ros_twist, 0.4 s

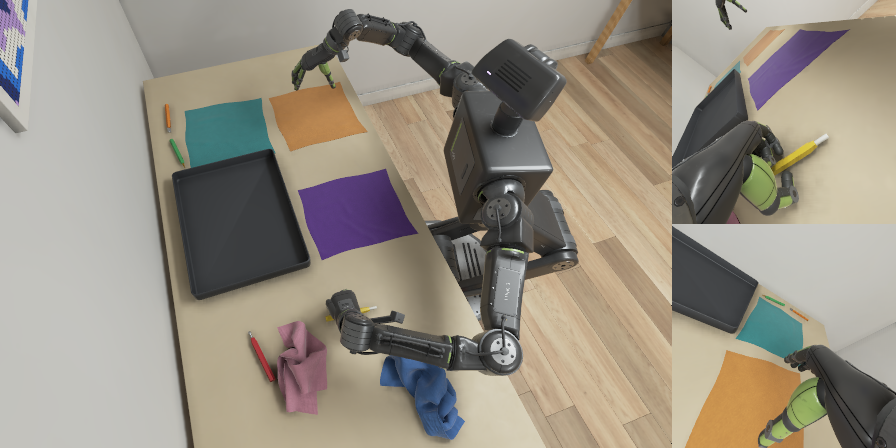R 501 -337 953, 0 0 -100, 100 0 0, 96, tips 15 -12 123, 21 106 124, 4 106 125, -13 107 122, -28 104 102. L 421 367 780, 0 -1 -100, -22 98 -1, 14, tips 18 -27 107, 17 -68 108, 6 -44 74, -10 -40 67, -22 -39 60. Base. Camera 471 728 1835, -2 -52 -85, -100 3 0

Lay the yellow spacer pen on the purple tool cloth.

right_twist: {linear: {x: -0.001, y: -0.001, z: 0.000}, angular: {x: 0.00, y: 0.00, z: 0.00}}
right_gripper: {position: 0.096}
right_thumb: {thumb_x: 0.000, thumb_y: 0.000, thumb_z: 0.000}
right_index: {index_x: 0.000, index_y: 0.000, index_z: 0.000}
right_middle: {middle_x: 0.000, middle_y: 0.000, middle_z: 0.000}
right_ring: {ring_x: 0.000, ring_y: 0.000, ring_z: 0.000}
right_little: {little_x: 0.000, little_y: 0.000, little_z: 0.000}
left_twist: {linear: {x: 0.000, y: -0.001, z: -0.017}, angular: {x: 0.00, y: 0.00, z: 0.00}}
left_gripper: {position: 0.015}
left_thumb: {thumb_x: 0.000, thumb_y: 0.000, thumb_z: 0.000}
left_index: {index_x: 0.000, index_y: 0.000, index_z: 0.000}
left_middle: {middle_x: 0.000, middle_y: 0.000, middle_z: 0.000}
left_ring: {ring_x: 0.000, ring_y: 0.000, ring_z: 0.000}
left_little: {little_x: 0.000, little_y: 0.000, little_z: 0.000}
cmd_vel: {linear: {x: 0.000, y: 0.000}, angular: {z: 0.000}}
